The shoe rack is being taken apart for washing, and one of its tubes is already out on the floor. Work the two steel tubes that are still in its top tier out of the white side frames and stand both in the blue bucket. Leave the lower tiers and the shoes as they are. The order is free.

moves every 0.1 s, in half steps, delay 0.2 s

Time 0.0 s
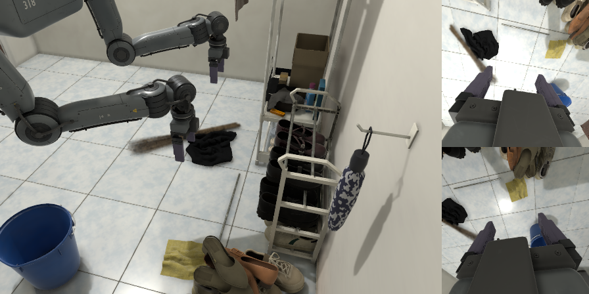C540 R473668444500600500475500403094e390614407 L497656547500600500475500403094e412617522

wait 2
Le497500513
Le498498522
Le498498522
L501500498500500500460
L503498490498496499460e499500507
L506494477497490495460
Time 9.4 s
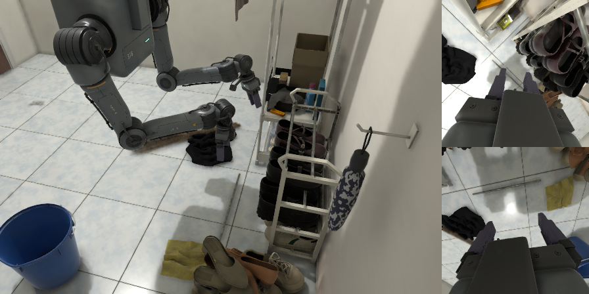C540 R505727510500600500475500403094e422673473 L544704569534593491537477410040e442676579

E386500
E416500
E451500
hold
hold
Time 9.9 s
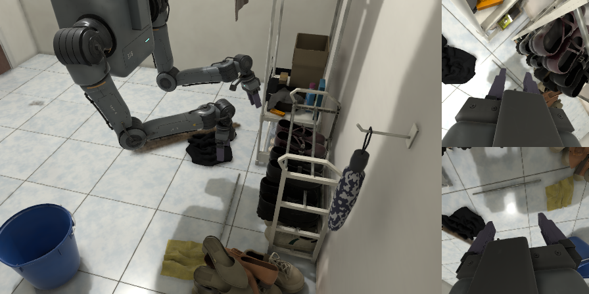C540 R505727510500600500475500403094e422673473 L544704569534593491537477410040e442676579

hold
hold
hold
hold
R508490490499500496460 L502492489498496501500
R517478479497500492460 L508480473497492499500
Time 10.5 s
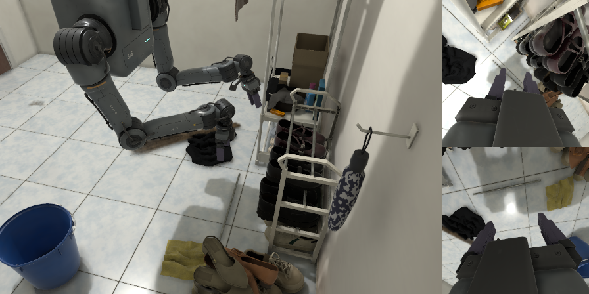C540 R505727510500600500475500403094e422673473 L544704569534593491537477410040e442676579

R529460461495500486460 L516462453494484499500
R540444446495500479500 L521448435490478500500
R548436436495500475470 L524440425487474499500
R548432433493500476500 L525438420487474499500
R547430434493500476500 L524438423488474501500
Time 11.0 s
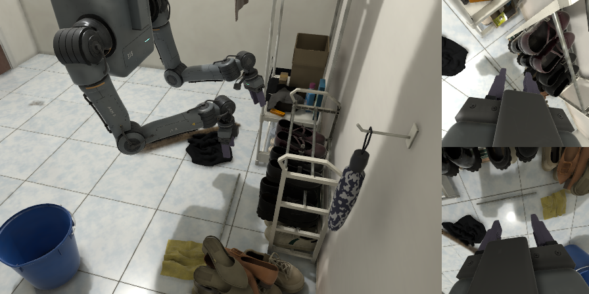C540 R510719502511599497475500403066e422674466 L547696559536593491547473416040e450674587

R548430436494500473500 L526440424488472501500
R548432436494500473500 L531446432487472499500
R547432434493498476500 L542458445487472499500
R547430434493498476500 L563480469487474502500
R547430434493500476500 L585498493487474502500
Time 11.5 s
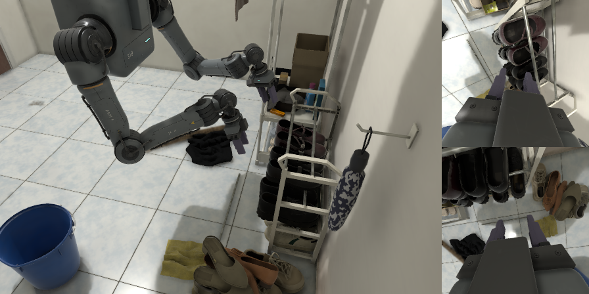C540 R525697482537592491475500403050e424672453 L555679537539591491569464437040e473666589

R547428434495500475500 L594510506487472502500
R547428434495500475500 L598516515488472501500
R548432436493500476500 L599520517488472501500
R551436441494500477500 L596522516488474501500
R561454448495500486500 L583530511490480500500
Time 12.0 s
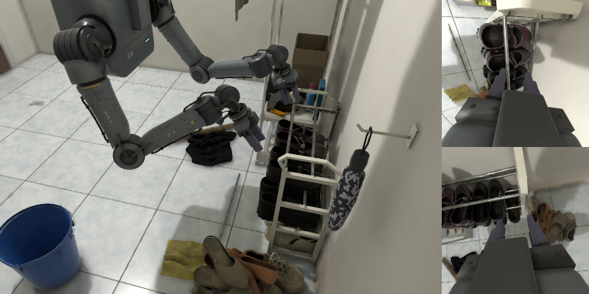C540 R538677463558580486476500403050e428670444 L580680536540591490583460462040e482659569

R569478460 L566538508494484499500
R568502475501500502500 L548546503497492499500
R560518485503500505500 L530550498499498498500
R538524491 L516542499
R515520494 L506528498
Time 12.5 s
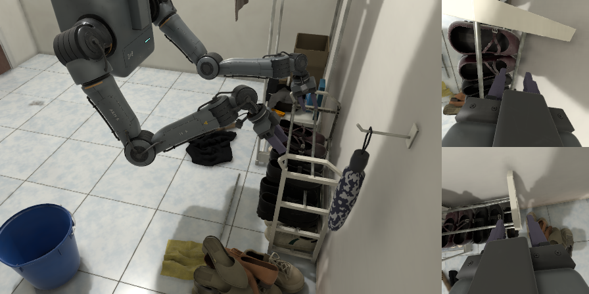C540 R556670452563576484476500403050e438666443 L599689538540591490588458478040e490647553

R503512498 L502514499
hold
hold
hold
R506506498e505494489 L503506498
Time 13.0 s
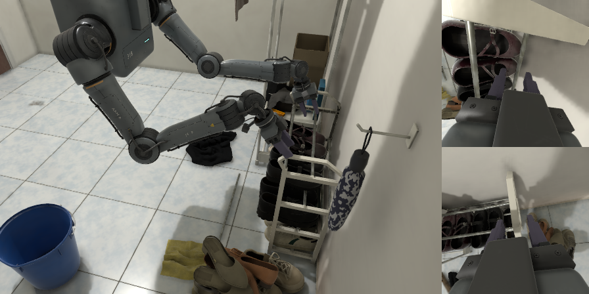C540 R559674451563576485476500403050e442664444 L600694537541591490588458478040e491645552

R509512496e508492487 L506514498
R519520492e512492492 L512522497
R527530494e515490494 L519530496
R533536495500502500500e518488495 L522536497
R534536493 L524538496
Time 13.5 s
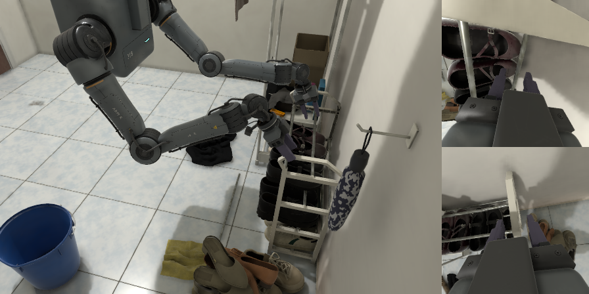C540 R563677449562577485476500403050e444662442 L602698537541591490588458478040e492644552

R533536495 L521538495
R530534494 L519534496
R521526495 L515524497
R513514498 L509514496500502500500
R504506499 L504508499
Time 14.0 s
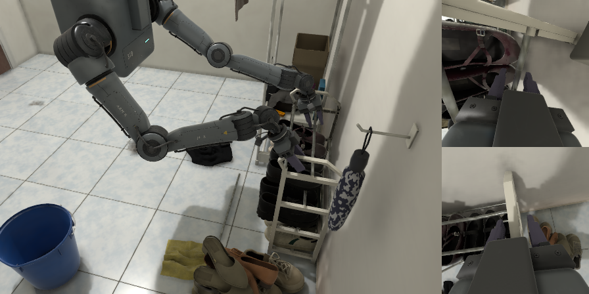C540 R571687448562577484475500403050e449659442 L608708536541591490588458478040e500635555

L500502500
hold
R499500498500500500460 L497502499500500500460
R502500499500500500460
R502500499500500500460
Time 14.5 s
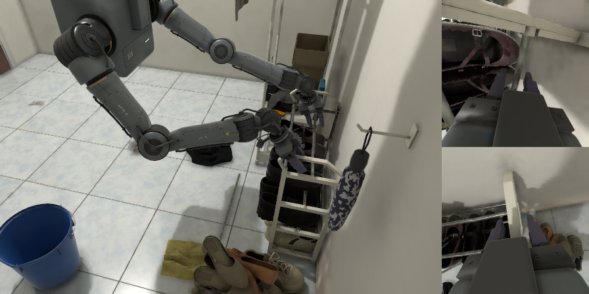C540 R573689448562576484475500403050e450658442 L609709535541591490588458477040e503632556

hold
R498500501500500500460
hold
hold
hold
